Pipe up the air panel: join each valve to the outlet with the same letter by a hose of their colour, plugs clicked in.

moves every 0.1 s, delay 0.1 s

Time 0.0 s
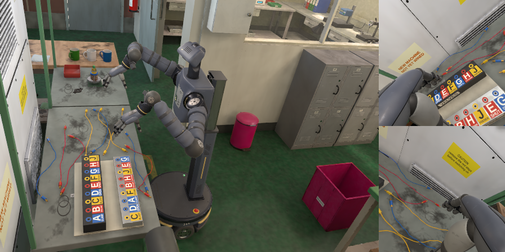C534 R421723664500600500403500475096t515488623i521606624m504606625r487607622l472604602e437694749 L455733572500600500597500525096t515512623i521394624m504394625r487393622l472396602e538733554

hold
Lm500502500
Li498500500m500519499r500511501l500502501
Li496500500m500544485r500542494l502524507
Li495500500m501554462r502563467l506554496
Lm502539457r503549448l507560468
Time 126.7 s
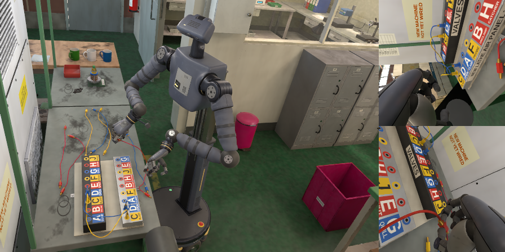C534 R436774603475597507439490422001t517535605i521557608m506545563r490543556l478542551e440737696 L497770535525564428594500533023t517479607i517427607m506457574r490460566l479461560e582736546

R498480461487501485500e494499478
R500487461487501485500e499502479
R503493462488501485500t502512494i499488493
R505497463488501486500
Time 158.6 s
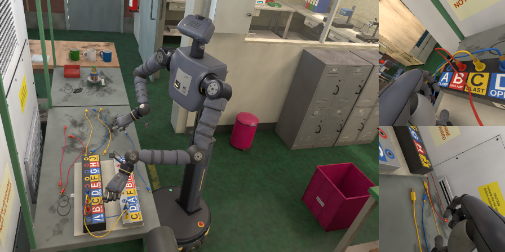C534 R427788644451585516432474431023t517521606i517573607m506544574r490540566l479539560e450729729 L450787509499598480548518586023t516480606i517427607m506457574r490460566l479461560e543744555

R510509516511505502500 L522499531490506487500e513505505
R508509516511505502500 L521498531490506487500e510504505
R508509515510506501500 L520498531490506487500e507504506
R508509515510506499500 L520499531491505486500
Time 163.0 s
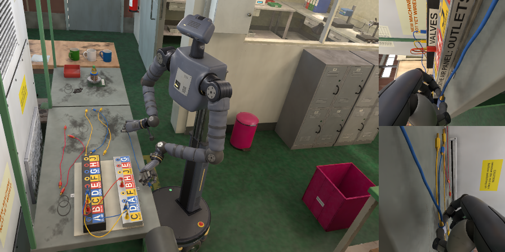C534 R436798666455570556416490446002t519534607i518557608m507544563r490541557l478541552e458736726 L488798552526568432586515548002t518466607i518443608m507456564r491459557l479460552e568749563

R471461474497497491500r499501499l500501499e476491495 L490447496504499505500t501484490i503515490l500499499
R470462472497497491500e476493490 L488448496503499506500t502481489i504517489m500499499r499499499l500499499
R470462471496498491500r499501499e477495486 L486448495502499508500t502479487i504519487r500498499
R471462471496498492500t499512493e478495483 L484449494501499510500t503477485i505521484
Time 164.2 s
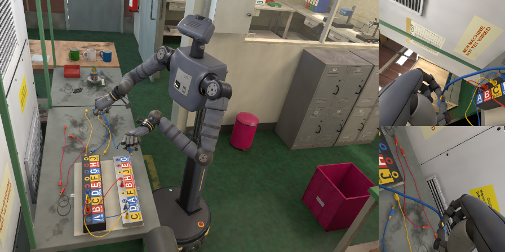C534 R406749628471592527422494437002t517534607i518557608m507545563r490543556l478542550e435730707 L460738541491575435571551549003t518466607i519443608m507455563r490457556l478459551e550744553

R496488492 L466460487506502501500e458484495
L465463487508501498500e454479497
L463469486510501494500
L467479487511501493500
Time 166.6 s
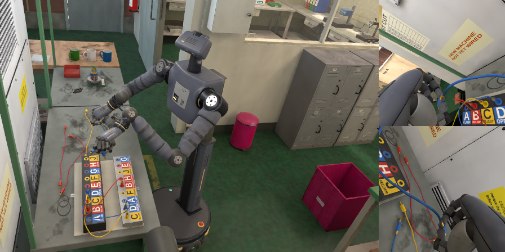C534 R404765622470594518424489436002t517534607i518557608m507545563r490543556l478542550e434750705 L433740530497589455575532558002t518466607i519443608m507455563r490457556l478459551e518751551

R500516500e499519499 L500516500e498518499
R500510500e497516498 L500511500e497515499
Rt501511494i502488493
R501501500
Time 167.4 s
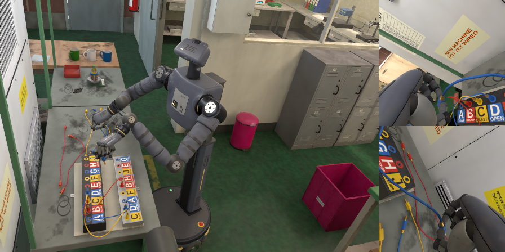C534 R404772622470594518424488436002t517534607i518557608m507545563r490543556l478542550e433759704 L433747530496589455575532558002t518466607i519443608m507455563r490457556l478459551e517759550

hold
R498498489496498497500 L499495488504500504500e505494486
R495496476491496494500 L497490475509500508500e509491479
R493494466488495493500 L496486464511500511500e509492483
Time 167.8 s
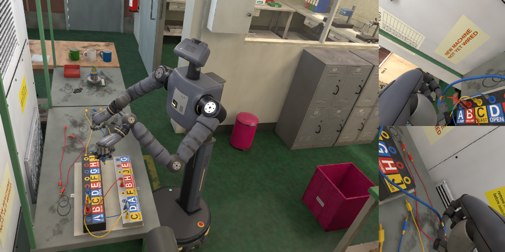C534 R404772621472595516425489435002t517534607i518557608m507545563r490543556l478542550e433759703 L433747528494590457574533559002t518466607i519443608m507455563r490457556l478459551e518758548

R492494461487495492500 L495485458511500512500
R492494460487494491500t501512493i502487491 L494484456511499512500
R491493460486493490500t501515492i503485490 L493486456511499513500
R491493461486493490500t502517490i502484488 L494491459511499513500
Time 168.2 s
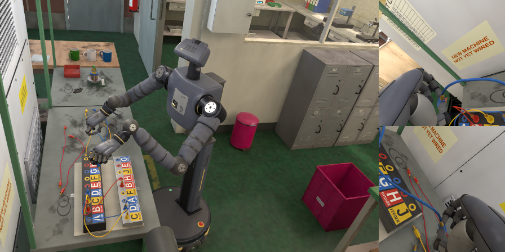C534 R402769601487599494429487431002t517534606i522557608m507545563r490543556l478542550e432761691 L431739509476593474567535565002t518466607i519443608m507455563r490457556l478459551e521753541

R491494461487494490500t503519489i500482487 L495499463512499511500
R492496460487494490500t504522487i503480484 L496512469514500510500
R492498460487494489500t504524484i505478482 L497526475515501509500
R491499460488493489500 L497539481516501506500
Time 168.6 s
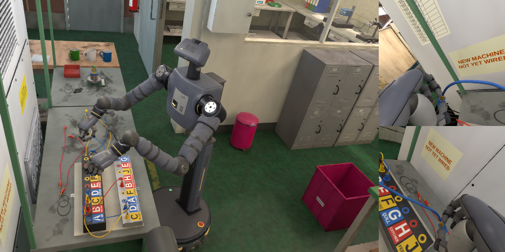C534 R400767585503597478433485427002t517534607i519557608m507545563r490543556l478542550e432761683 L429740496462592489561534572002t518466607i519443608m507455563r490457556l478459551e523753539

R491501460488493489500 L497548485517501505500
R491504460489494488500 L498553487517501505500
R492506460490494487500 L499554488517501504500
R492508460490494487500 L499553489518500504500
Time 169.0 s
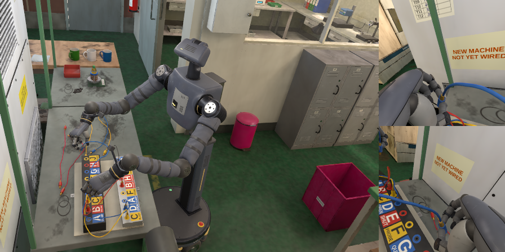C534 R397767566524590464438485423002t517534607i519557608m507545563r490543556l478542550e432759670 L427760489453587513560521578002t518466607i519443608m507455563r490457556l478459551e526757541

R492509462490494488500 L499552490518499505500
R493509469492495490500 L498545492515499505500
R495507478495497492500 L499534494511499504500
R498503489 L500518497506499502500t503475483i505524483
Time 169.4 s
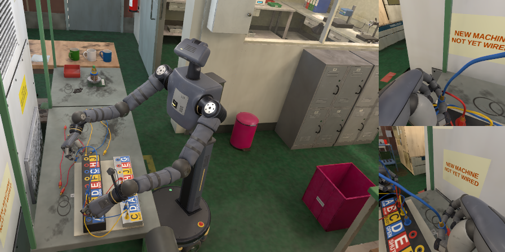C534 R396771548545577456443487419002t517534607i519557608m507545563r490543556l478542550e433753652 L426784485445576536558504581002t518466607i519443608m507455563r490457556l478459551e524757542

Rt505522486i505479484
R500500501t504518489i504482487m500501499r500501499
R500500501500500500500t503514492i503486491m500501498r500501498l500501499 Lt503474482i505524481
Rt500511494i502489493r500500499 L500500500
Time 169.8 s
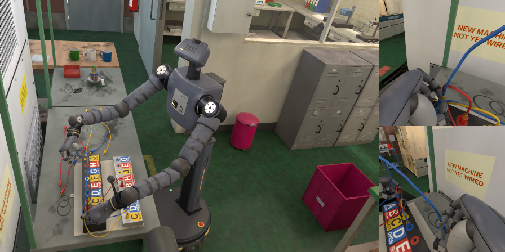C534 R395771547547576455443488419002t519534607i518557608m507545562r490543556l478542550e433752651 L427786485444574538558502582002t518466607i519443609m507455563r490457556l478459551e524757542

Rm500499500
Rr500500501l501499501
hold
R500500501
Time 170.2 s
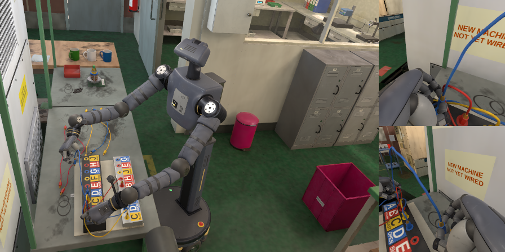C534 R395771546547576455443488419002t518533607i518557608m507545561r490543555l478542550e433752651 L426786484444574538558502582002t518466607i519443609m507455563r490457556l478459551e524757542

L499502500499500502500
L498508501498501507500
L499511502498501508500
L500510501
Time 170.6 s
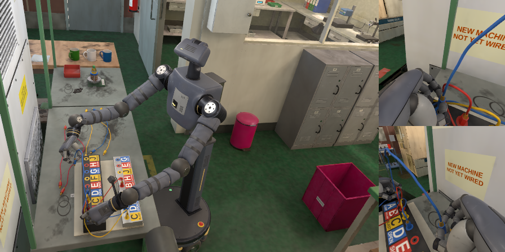C534 R395771547547576455443488419002t518533607i518557608m507545562r490544556l478542550e433752651 L426788485440571536558507581002t518466607i519443609m507455563r490457556l478459551e525759544

L500507500
L500506500
L500507500
L500508500
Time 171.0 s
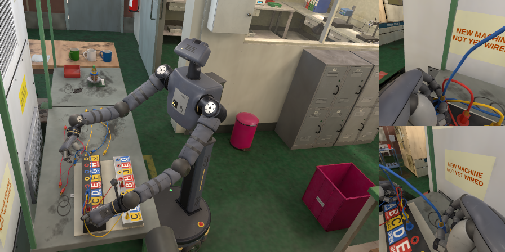C534 R396771547547576455443488419002t518533607i519557608m507545562r490544556l478542550e433752651 L426790485438570536558510581002t518466607i519443609m507455563r490457556l478459551e525759544

L501511499501500499500
L501515499
L500511500501500499500
hold
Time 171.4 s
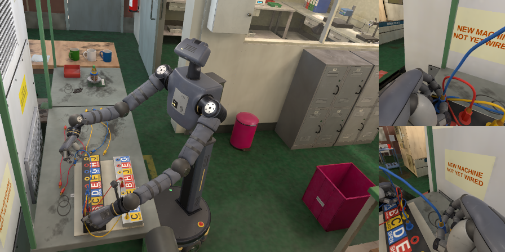C534 R395771547547576455443488419002t518533607i519557608m507545562r490544556l478542550e433752651 L426792484438570536558509581002t520466607i519443609m507455563r490457556l478459551e524759544

hold
L500507500500500499500
hold
hold
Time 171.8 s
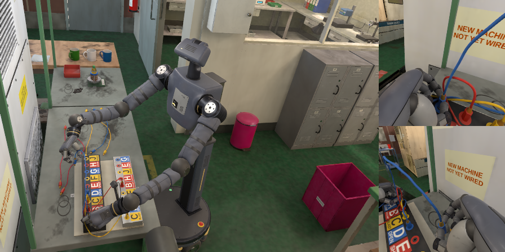C534 R395771547547576455443488419002t518533607i519557608m507545562r490544556l478542550e433752651 L426792484439570536558509581003t520466607i519444609m507455563r490457556l478459551e524759544

hold
L500504501t501475484i505522484m500500501r500501501l500500501
L500501501500500500500t499485492i502511492m500501505r500502503l501501503
Lt498498498i500499498m500503508r500502508l501502507
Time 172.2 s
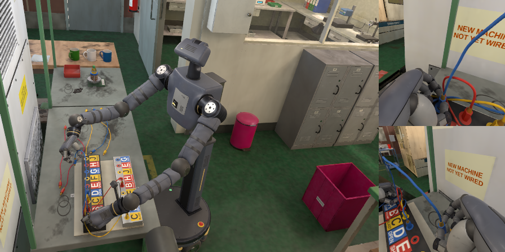C534 R395771547547576455443488419002t518533607i519557608m507545562r490544556l478542550e433752651 L426792484439570536558509581002t520466607i519444609m507455563r490457556l478459551e524759544

L500501501500500499500t498503499i499494499m500501506r500501505l500501505
L500499500497500494500i499493500m500500504l500501502
L500496500493500489500t498503500i499494500m500500502r500500502l500500502
L500494500492499486500t500501500i500498500m500500502
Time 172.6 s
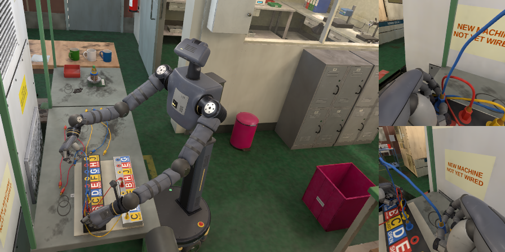C534 R395771547547576455443488419002t518533607i519557608m507545562r490544556l478542550e433752651 L426793484441573535558508581006t518469606i518438608m507457571r490459562l478460557e525759544

L500495500492499486500m500500503r500500502
L500495500492500486500i500501500r500500502l501500501
L500496500492500486500i500501500
L500496500492499486500r500501501
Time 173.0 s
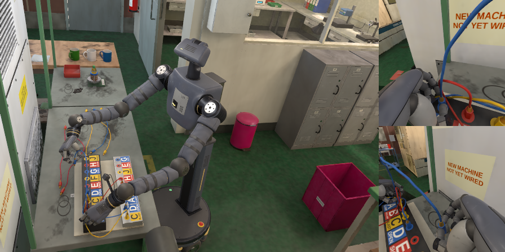C534 R395771547547576455443488419002t518533607i519557608m507545562r490544556l478542550e433752651 L427791484458587525559504581008t518470606i518436608m507457574r490459565l478460559e523756543

L500496501492499486500
L499496501492500486500
L499497500492500487500
L500498500495500492500
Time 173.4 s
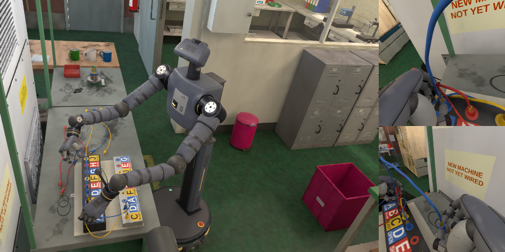C534 R395771547547576455443488419002t518533607i519557608m507545562r490544556l478542550e433752651 L428790484481597513558500581008t518470606i518437608m507457574r490460566l479461559e517751542

hold
hold
L500500500500500500500t500496500i500504500
Lt500495500
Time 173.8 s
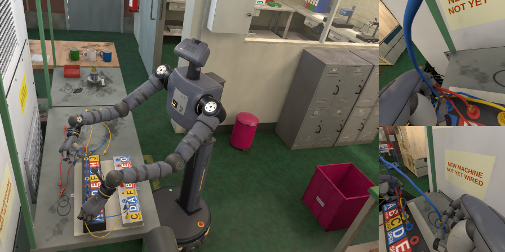C534 R395771547547576455443488419002t518533607i519557608m507545562r490544556l478542550e433752651 L428789483486598511558500581008t518470606i518437608m507457574r490460566l479461559e516750542

Li501505500
R500500500 L500499500i501505500
Lt500503500i501505500
Lt500502500i500501500
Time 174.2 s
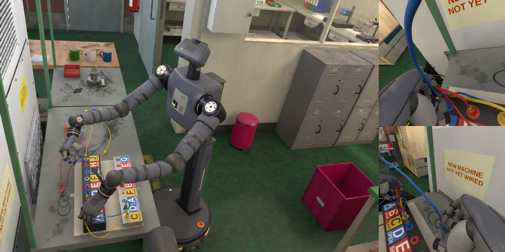C534 R395771547547576455443488419002t518533607i519557608m507545562r490544556l478542550e433752651 L428789483486598511558500581001t518465607i519443608m507457574r490460566l479461559e516750542

Lt500496498i500504498m500500499r500500499
Lt501494497i501504497m500500498r500500498l500500499
Li501504498m500500497l500500498
L501501500i501504498r500499498
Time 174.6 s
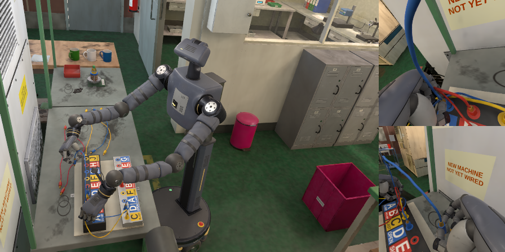C534 R395771547547576455443488419002t518533607i519557608m507545562r490544556l478542550e433752651 L428789483486598511558500581000t518465606i519445607m507457573r490460565l479461559e516750542

L501503500t500495498i500505498m500500498
L501508500500500499500r500499499l500500499
L501514500501500498500t500494498i501506498r500500499
L502519500502500497500t500493498i501507497m500500499l500500499
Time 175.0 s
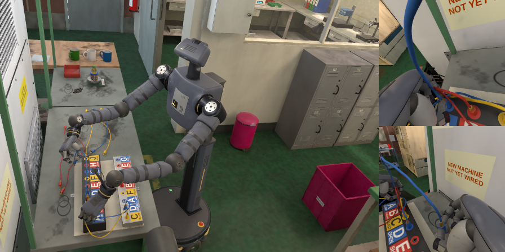C534 R395771547547576455443488419002t518533607i519557608m507545562r490544556l478542550e433752651 L428790483486598510558500581000t518465605i519445607m507457570r490459563l479461557e516750542

L502523500
L502521501t501492497i502508496r500500499
hold
Lt501491497i502509496m500500499l500499499
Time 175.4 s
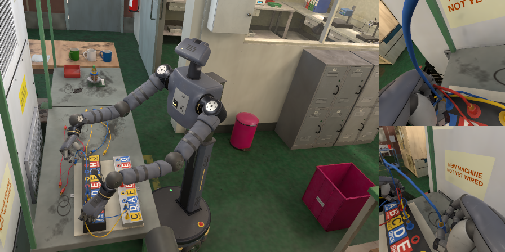C534 R396771547547576455443487419002t518533607i519557608m507545562r490544556l478542550e433752651 L428791483486598511558499581000t518465605i519445607m507457570r490459562l478460556e515749542

hold
Lt500489496i500510495r500499499
hold
Rt499512493m500500501 Lt499488495i499511495m500500499l501500499
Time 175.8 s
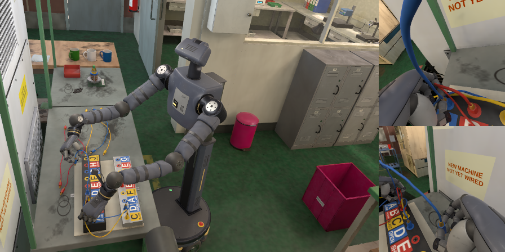C534 R396771547547576455443487419002t518533607i519557608m507545562r490544556l478542550e433752651 L428791483486598511558499581000t519465605i522444606m507457569r490459561l478460555e515749542

R499500497 L500517501t500488496
R507490495502499498500 L499510501501500499500t499496501i498505499m500500501r500501501l501501501
R516478492504499497500 L498503502500500500500t497510507i496490504m500500504r499500502l500501503
R524466490505499496500 L499501502499500500500t497520506i495477505m499500506r499499503l500502503
